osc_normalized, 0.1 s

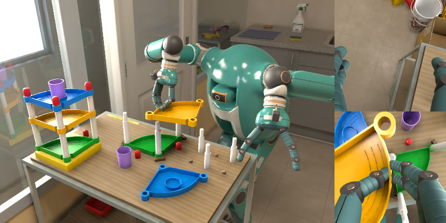R 553 65 237, 30 7 -95, 20 -98 -1, 0, tips 0 -7 144, 12 5 146, -12 6 146. L 537 537 242, 46 33 -82, 57 -82 -1, 126, tips 0 75 145, 12 -74 147, -12 -74 147. Base. Camera 1187 943 759, -54 -71 -45, -79 61 -2

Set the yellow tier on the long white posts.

[0.000, 0.000, 0.000, 0.000, 0.000, 0.000, 1.00, 0.000, 0.000, 0.000, 0.000, 0.000, 0.000, 0.000, 0.000, 0.000, 0.000, 0.000, 0.000, 0.000, 0.000, 0.000, -1.00, 0.000, 0.000, 0.000, 0.000, 0.000, 0.000, 0.000, 0.000, 0.000, 0.015, 0.062, -0.073]
